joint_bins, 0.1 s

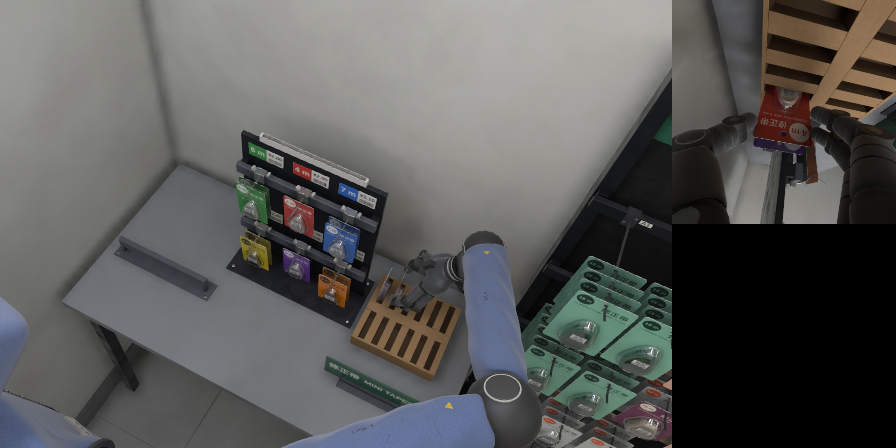R joints 100 50 -123 77 -49 40 -64, 871 -392 115, -2 53 -84, -99 -14 -7, 70, tips 0 -47 175, 15 44 177, -15 48 177. Torso joints 631. Base. Camera 31 -493 1533, 53 20 -82, 45 -89 8

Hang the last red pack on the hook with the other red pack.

129 128 128 128 127 128 128 93 128 128 128 128 128 128 128 128 128 128 128 128 128
